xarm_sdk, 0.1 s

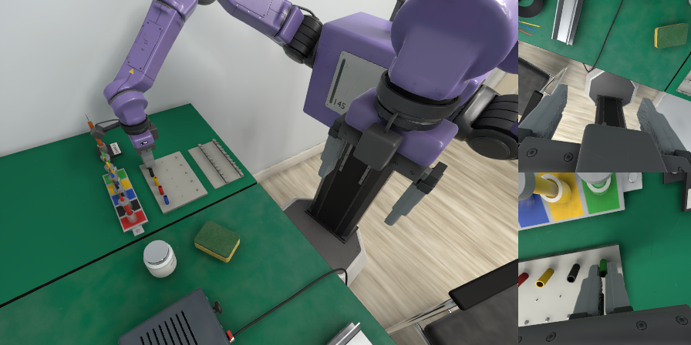R 523 -400 37, -1 0 -100, -17 -99 0, 10. L 431 137 340, 0 0 -100, 0 -100 0, 94. Base. Camera 692 182 600, -51 -44 -74, -71 70 7
right.set_servo_cartesian([522.8, -399.5, 36.5, 179.8, 0.3, -9.8])
right.set_gripper_position(88)
left.set_servo_cartesian([431.1, 137.0, 340.1, -180.0, 0.0, 0.0])
left.set_gripper_position(850)
base.move(0.0, 0.0, 0.0)

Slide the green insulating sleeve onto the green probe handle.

right.set_servo_cartesian([522.9, -399.6, 39.8, 179.9, 0.3, -9.9])
right.set_gripper_position(79)
left.set_servo_cartesian([431.0, 137.1, 340.1, -180.0, 0.0, 0.0])
base.move(0.1, 0.0, 0.0)
